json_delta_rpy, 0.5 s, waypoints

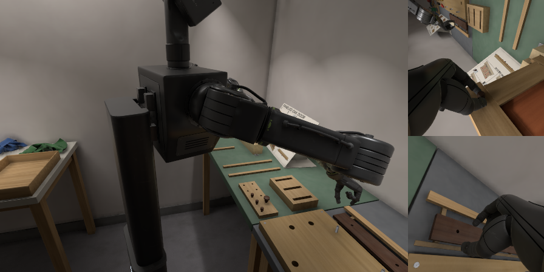R 570 -278 114, -9 -12 -99, 77 -63 1, 19, tips 13 17 105, 13 61 105, 5 37 62, -9 34 55, -18 33 50. L 670 382 279, 78 -9 -62, 25 95 17, 1, tips 13 -31 104, 13 -51 105, 6 -38 53, -8 -36 47, -19 -35 43. Base. Camera -176 -585 640, 43 81 -39, 88 -47 0

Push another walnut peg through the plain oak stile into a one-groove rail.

{"right": {"position": {"x": 0.1, "y": 0.2, "z": 0.0}, "rotation": {"roll": -0.1, "pitch": 0.0, "yaw": 0.0}, "thumb": {"thumb_x": 0.2, "thumb_y": -0.3, "thumb_z": -0.1}, "index": {"index_x": -0.1, "index_y": 0.4, "index_z": -0.2}, "middle": {"middle_x": 0.0, "middle_y": 0.2, "middle_z": -0.2}, "ring": {"ring_x": 0.0, "ring_y": 0.1, "ring_z": -0.4}, "little": {"little_x": 0.2, "little_y": 0.0, "little_z": 0.1}}, "left": {"position": {"x": -1.1, "y": 0.4, "z": -0.2}, "grip": 0.05, "thumb": {"thumb_x": -0.1, "thumb_y": 2.9, "thumb_z": 0.1}, "index": {"index_x": -0.4, "index_y": -3.1, "index_z": 0.2}, "middle": {"middle_x": 0.0, "middle_y": 0.0, "middle_z": -0.1}, "ring": {"ring_x": -0.1, "ring_y": -0.1, "ring_z": -0.2}, "little": {"little_x": 0.3, "little_y": 0.0, "little_z": 0.0}}, "base": {"forward": 0.0, "left": -0.1, "turn_left": 0.0}}
